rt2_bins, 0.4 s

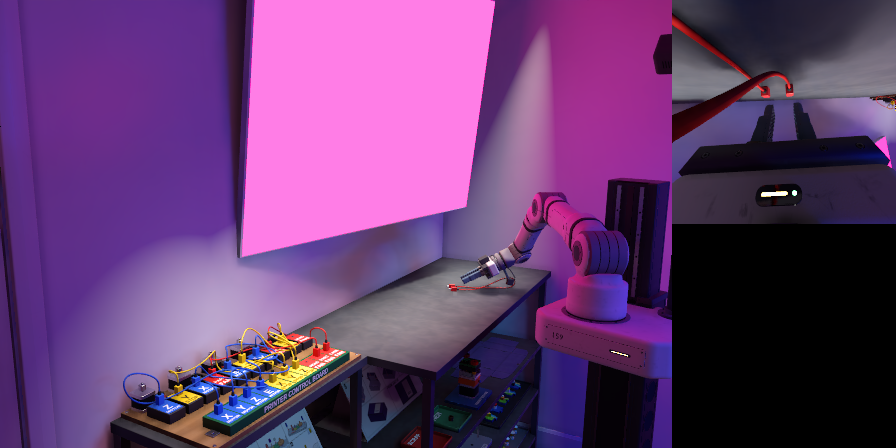R -280 -651 46, 63 -62 -47, 70 71 0, 25. Base. Camera 1583 672 654, -66 -73 -18, -74 67 0

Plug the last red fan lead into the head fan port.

0 148 119 113 137 136 133 196 128 128 128
